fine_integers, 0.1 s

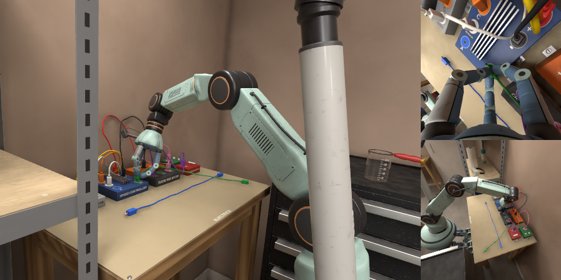R 557 -37 54, -7 46 -89, 13 -88 -46, 6, tips 0 -8 143, 12 4 145, -12 3 145. Base. Camera -112 595 356, 53 -83 -19, -83 -55 8
55670,-3676,5400,-26547,-2014,445,633,0,-773,14297,1240,448,14507,-1209,346,14506,0,0,0

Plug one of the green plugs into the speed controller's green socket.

55670,-3676,5411,-26548,-2015,445,0,0,-182,13980,-488,-263,13505,532,-329,13508,-11,9,-2
